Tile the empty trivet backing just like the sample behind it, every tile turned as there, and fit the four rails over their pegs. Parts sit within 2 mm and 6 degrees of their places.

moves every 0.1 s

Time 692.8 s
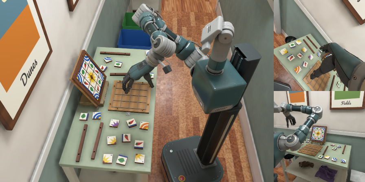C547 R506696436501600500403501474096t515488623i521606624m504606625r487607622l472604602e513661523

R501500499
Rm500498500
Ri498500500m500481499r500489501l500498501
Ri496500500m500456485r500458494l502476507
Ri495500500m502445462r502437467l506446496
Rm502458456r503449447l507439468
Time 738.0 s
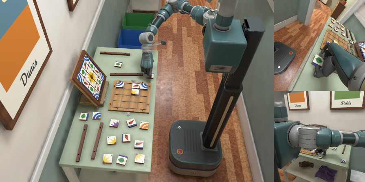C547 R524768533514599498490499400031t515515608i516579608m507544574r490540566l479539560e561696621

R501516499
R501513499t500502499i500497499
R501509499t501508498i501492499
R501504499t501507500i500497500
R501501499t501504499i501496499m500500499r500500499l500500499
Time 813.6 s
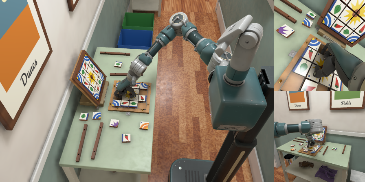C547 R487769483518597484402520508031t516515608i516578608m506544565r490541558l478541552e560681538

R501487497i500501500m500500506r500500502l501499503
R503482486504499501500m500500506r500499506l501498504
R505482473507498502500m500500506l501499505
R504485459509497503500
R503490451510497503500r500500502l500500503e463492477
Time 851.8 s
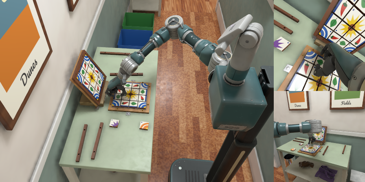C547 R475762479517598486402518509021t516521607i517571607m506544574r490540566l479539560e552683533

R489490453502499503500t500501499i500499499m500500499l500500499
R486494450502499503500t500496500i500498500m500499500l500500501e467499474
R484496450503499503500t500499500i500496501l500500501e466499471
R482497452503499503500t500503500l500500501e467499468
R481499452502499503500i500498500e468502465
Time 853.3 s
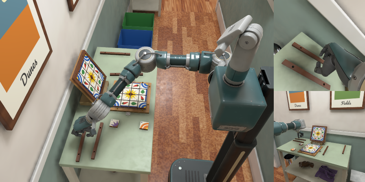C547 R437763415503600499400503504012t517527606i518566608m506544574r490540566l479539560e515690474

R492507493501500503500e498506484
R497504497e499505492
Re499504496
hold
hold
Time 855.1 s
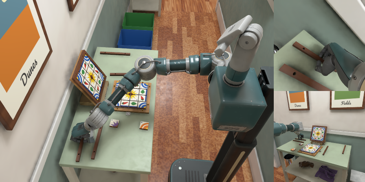C547 R434773413500600500400500504005t517532606i518560609m506544574r490540566l479539560e515696469

Rt500500499i500498498m500500499r500500499l500500499
Rt501503498i501496497m500500497r500500497l500500497
Rt501506498i501495498
Rt501504498m500500497r500500497l501500497
Rt500505498i501493498m500500497r500500497l501501497
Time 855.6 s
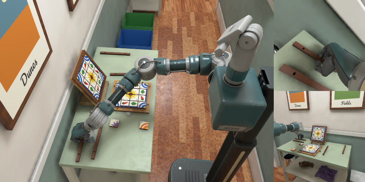C547 R434773413500600500400500504004t518532606i519560608m506544571r490540564l479539557e515696469

Rm500500497r500500497
R501495499m500500497r500500497l500500498
R502490499t500504498i501494497m500500497r500500497l500500498
R506482501500497501500m500500497l500500498
R511478503500494500500m500500497r499501498l500501498
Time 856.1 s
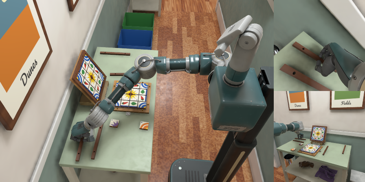C547 R435770413500600500400500504004t518533606i519559609m506544567r491540559l479540553e515694471

R519478507500489500500m500500497r499501498
R527482510500484500500m500501498l500501499e507483538
R532487513500481500500m500501498r500501499l500501499e509484540
R534491514500481500500
R534494515500481500500
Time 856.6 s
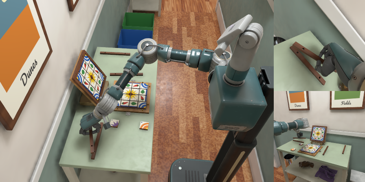C547 R448761419499600500403499476005t518533606i519559609m506545563r490541557l478541551e518686490

R532495517500481500500t500503498r500501499
R531496518500481499500
R531497519500481499500
R531498520500481499500
R530499521500481500500
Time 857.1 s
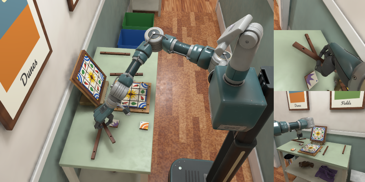C547 R462759428499600500415499448005t518533606i519559609m506545562r490542556l478542551e527683508

R529500522500481500500
R528500523500481499500
R527500524500482499500e521493523
R526501525500482500500
R525502526500481500500
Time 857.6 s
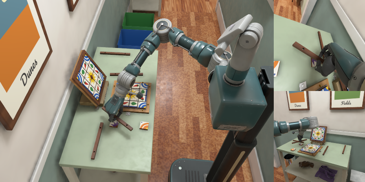C547 R478759442499600500439499421005t518533606i519559609m506545562r490542556l478542551e539680522

R524502527500481499500
R522503528500481499500
R521504528501480500500
R519506527501480500500
R517506524500481500500
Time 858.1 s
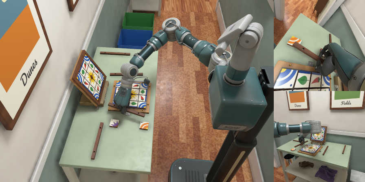C547 R489761457500600500469500405005t518533606i519559609m506545562r490542556l478542551e551686532

R512507519500482500500
R508506513500484500500
R504505507501489500500
R503503502501494500500
hold
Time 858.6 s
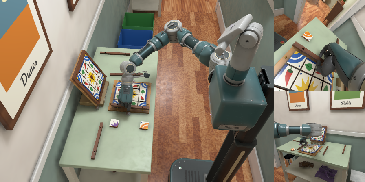C547 R492764463500600500492500400005t518533606i519559609m506545562r490542556l478542551e553690533

R501500499
hold
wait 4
R501500498502500500500
R501502498503500501500e496495498
R501503498503499501500
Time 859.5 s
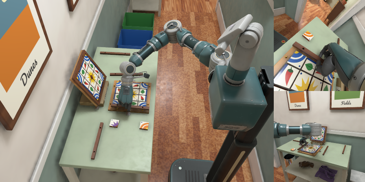C547 R492765463499600502492502400005t518533606i519559609m506545562r490542556l478542551e552689533

R501505498
R501506499500500499500
R501506499500500497500
R500503499
R500501499500500499500
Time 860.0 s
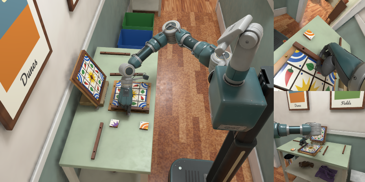C547 R492768463501600503493503400005t518533606i519559609m506545562r490542556l478542551e550690532

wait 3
R501500499
hold
hold
R501500499
hold
hold
R501500499t500502499i501496498r500501500
Rt500501499i500498499
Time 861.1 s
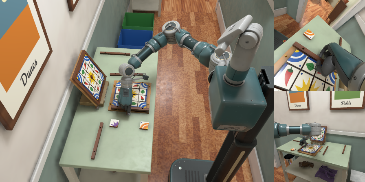C547 R492768463502600503493503400005t518533606i519559609m506545562r490542556l478542551e550690532

Rt500499500i500501500r500499500
Rt500498500r500499500
R501498499t500497500i500502500
R501496499t500497500i500505500m500500501r500500501l500500501
Rt500496500i499506499m500499505r500499502l501498503
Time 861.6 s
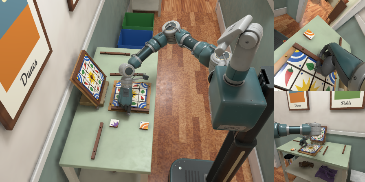C547 R492768463502600503493503400009t518530606i519562609m506545563r490541557l478542551e551690532

Rt500498500m500499506r500499506l501498505
Rm500500506r500499504l500499504
Rt499500500m500500506r500500503l500499502
R501499499m500500505r500500502l500500502
R501493499m500499504
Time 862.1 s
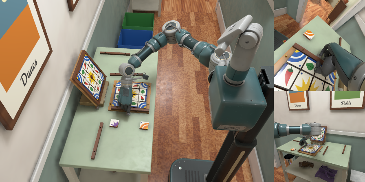C547 R492767463502600503493503400013t517528606i518566608m506544572r490540562l479539556e551690532

R500487497500502500500r500500502l500500502
R493484489500508500500r500500502l500500502
R485484480500515500500
R482488476500519500500r500500502
R482492476500521501500e487488491
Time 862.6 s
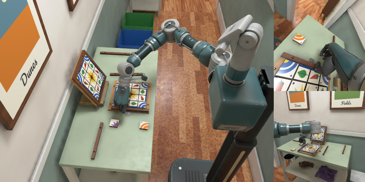C547 R487761457503600503475503403012t517528606i518566608m506543574r490540565l478539559e548686530

R484496477499521501500e486488489
R483497477499520501500e484487487
R483498477500520501500
R483498477500520501500
R484499477500520501500
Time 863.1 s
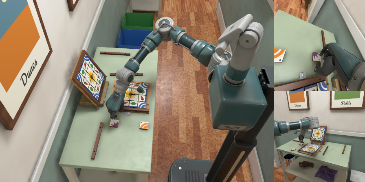C547 R477759445502600501443502418012t517528606i518566608m506543574r490540566l478539559e539679522

R483500477500521501500
R483500477500521501500
R483501477499521500500
R483501477499521501500e483504478
R482502477500521501500e482506475
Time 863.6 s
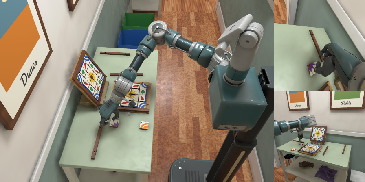C547 R468760434502600500417501444012t517528606i518566608m506543574r490540566l478539559e530678511

R483502477500520501500
R483503477500520501500
R483504478500520501500
R483505478500521501500
R485506479501521501500
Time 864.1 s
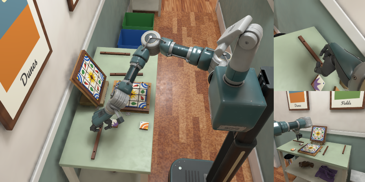C547 R459762423501600499403500477012t517528606i518566608m506543574r490540566l478539559e521683497

R487508481501520500500
R490508485500519500500e490509471
R494508491500517501500e493507477
R498505496501511501500
R500503498501506501500
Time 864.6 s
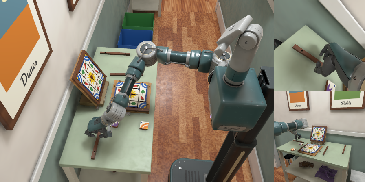C547 R454766416500600500400500508012t517528606i518566608m506543574r490540566l478539559e517687484

R501501499500503500500
R501500499
hold
hold
hold
R501507499
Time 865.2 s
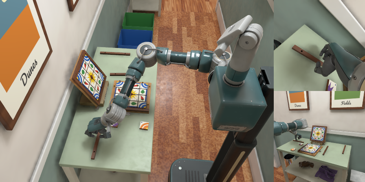C547 R454766416500600500401500510012t517528606i518566608m506543574r490540566l478539559e517688483

R500514499
R500516499
R500512499t501503500i500497500
R501508499t500505500i500495500
R501504499
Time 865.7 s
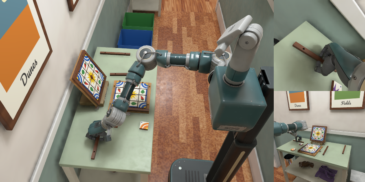C547 R454773416500600500401500510009t517530606i518564608m506543574r490540566l478539559e517692482

Rt500503500i501495500
Ri500495500
Rt500499500i500499500
Rt500499499i500499499
Rt501502498i501497498m500500497r500500497l501500498
